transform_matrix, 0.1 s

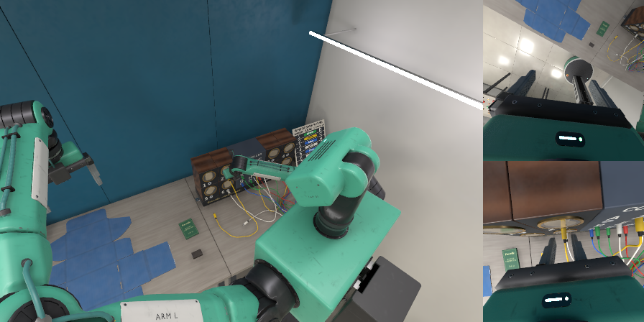R 684 -242 224, 48 -12 -87, -24 -97 0, 31. L 529 398 779, 0 0 -100, 0 -100 0, 110. Base. Camera -34 391 1283, 50 -50 -70, -70 -71 1
right matrix: 0.844 -0.241 0.479 0.684 -0.208 -0.971 -0.122 -0.242 0.495 0.004 -0.869 0.224; gripper: 0.031
left matrix: 1.000 0.000 -0.003 0.529 0.000 -1.000 -0.002 0.398 -0.003 0.002 -1.000 0.779; gripper: 0.110
base: 0.000 0.000 0.000

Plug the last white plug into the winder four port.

right matrix: 0.869 -0.043 0.493 0.648 -0.035 -0.999 -0.025 -0.233 0.494 0.004 -0.870 0.244
left matrix: 1.000 0.000 -0.001 0.528 0.000 -1.000 -0.001 0.398 -0.001 0.001 -1.000 0.780
